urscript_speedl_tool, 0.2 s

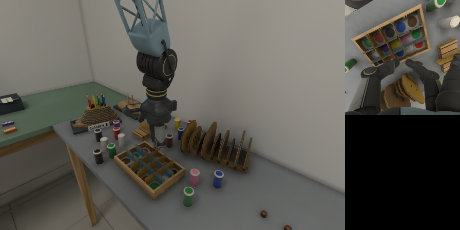R -51 369 522, -4 99 11, -32 -12 94, 14, tips 0 -20 176, 30 124 158, 0 18 178, -30 124 157. Base. Camera 477, 1 45 89, 100 -2 0

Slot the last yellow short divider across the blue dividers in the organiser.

speedl(in_tool([-0.005, 0.168, 0.021, -0.02, -0.06, 0.68]), a=5)
rq_move(231)
set_thumb([0.000, 0.000, 0.000])
set_index([0.000, 0.000, 0.000])
set_middle([0.000, 0.000, 0.000])
set_ring([0.000, 0.000, 0.000])
set_base([0.000, 0.000, 0.00])
